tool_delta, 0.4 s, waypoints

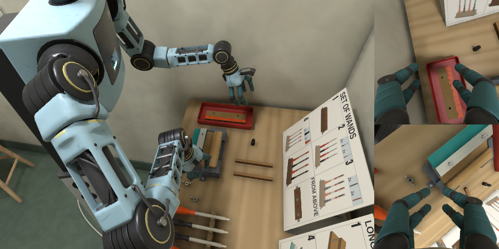R -14 742 492, 28 93 22, 69 -36 63, 22, tips 19 -19 131, 19 19 131, -19 19 131, -19 -19 131. L 190 707 813, 44 89 -10, -45 12 -88, 66, tips 19 41 131, 19 -41 131, -19 -41 131, -19 41 131. Base. Camera 837, -5 73 68, 100 7 0

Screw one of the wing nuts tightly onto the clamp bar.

R451433515538515433501i500500500m500500500r500500500 L500500500500500500500i500499500m500499500r500500500 B500500500
